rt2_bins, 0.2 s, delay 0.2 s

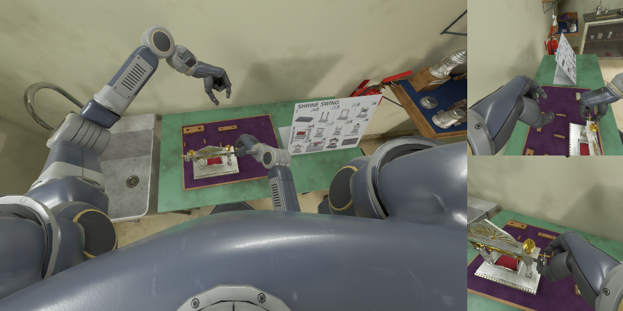R 367 -66 203, 5 45 -89, 100 -7 2, 7, tips 16 30 124, 16 60 126, 7 43 70, -10 41 62, -21 40 56. L 498 -31 387, -37 -21 -91, -50 87 0, 20, tips 15 -23 125, 15 -71 125, 6 -43 74, -10 -40 66, -22 -39 59. Base. Head -9 67. Camera 90 -8 824, 38 -6 -92, -15 -99 0

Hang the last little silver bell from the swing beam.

0 128 128 128 128 128 128 229 128 125 128 128 131 128 128 128 128 128 128 127 128 128 128 128 128 128 128 128 128 202 128 128 128 128 128 128 128 128 128 128 128 128 128 128 128 128 128 128 128 128
